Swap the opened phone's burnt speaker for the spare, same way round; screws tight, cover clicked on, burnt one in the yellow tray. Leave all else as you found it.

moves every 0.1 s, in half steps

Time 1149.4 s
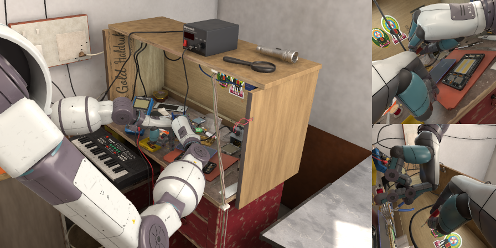C528 R509676575532529590441431543000t521543653i525570655m509556579e475666409 L488701569532595501413530460000t529445600i526439654m508446593e335658541

L502504499
hold
hold
L502506499
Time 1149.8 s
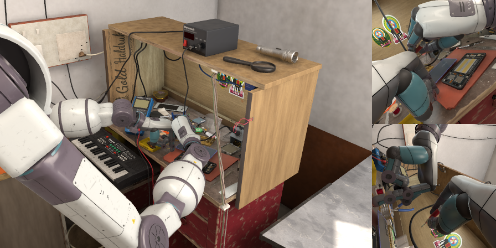C528 R509676575532529590441432543000t521543653i525570655m509556579e475666409 L488701569533595502414530459000t529445600i526439654m508446593e335659540

L502508499
L499510498
L499506498
L499506498
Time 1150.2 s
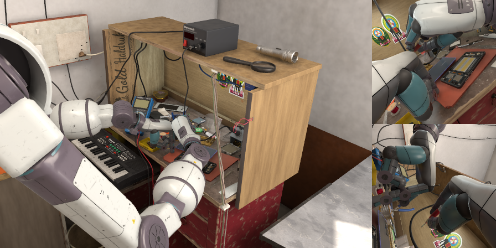C528 R509676575532529590441431543000t521543653i525570655m509556579e475666409 L488703568533595502414530459000t529445600i526439654m508446593e335660540

hold
hold
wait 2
L497500499
hold
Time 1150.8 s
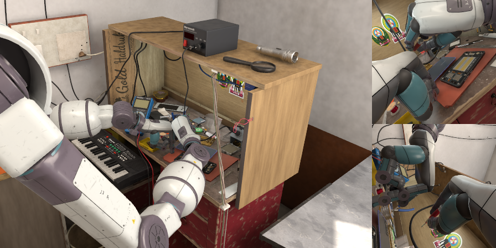C528 R509676575532529590441431543000t521543653i525570655m509556579e475666409 L488703568533594502414531459000t529445600i526439654m508446593e335660539

L497500499
L497500499
hold
hold
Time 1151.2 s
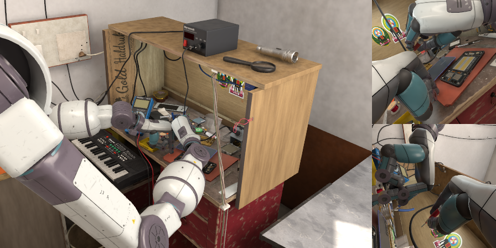C528 R509676575532529590441431543000t521543653i525570655m509556579e475666409 L488703568533595502414531459000t529445600i526439654m508446593e334660539

hold
hold
hold
Rt503509497i501491497
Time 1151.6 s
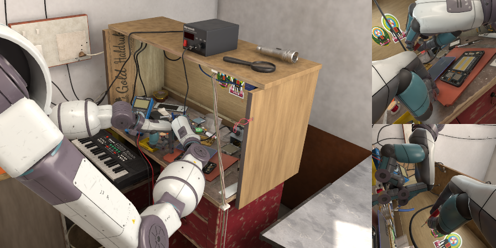C528 R509676575532529590441431543000t521543653i525570655m509556579e475666409 L488703568533594502414531459000t529445600i526439654m508446593e334660539

L499500498
hold
L499500498i500502499
hold
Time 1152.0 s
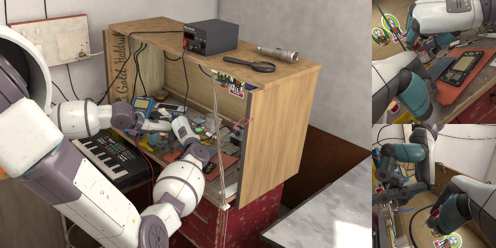C528 R509676575532529590441431543000t522543653i525570655m509556579e475666409 L488703568533594502414531459000t529445600i526440654m508446593e334660539

hold
hold
Li500501500
hold
